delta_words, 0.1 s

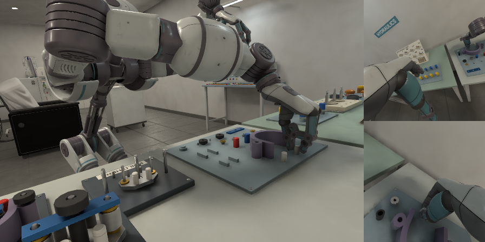R 291 214 544, 1 100 0, 60 -1 -80, 0, tips 21 43 154, 24 73 156, 9 54 93. L 248 -106 1103, 0 100 0, -83 0 55, 119, tips 22 14 152, 30 -130 154, 6 -130 154. Camera 241, -2 23 97, 100 7 0

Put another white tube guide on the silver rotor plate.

R down 1t501509497i501491497m500499496 L right 0
